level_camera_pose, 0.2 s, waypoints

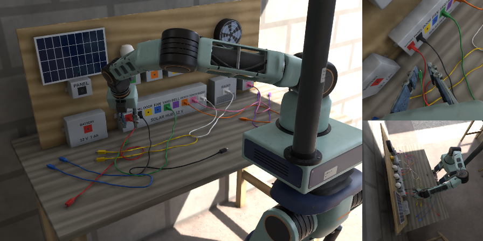R -210 597 1262, 2 87 49, 100 0 -4, 32. Base. Camera 684, -1 43 90, 100 3 0
R448649565502587549600500496032 B500500500

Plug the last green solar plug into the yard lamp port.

R447651563507587549599500486032
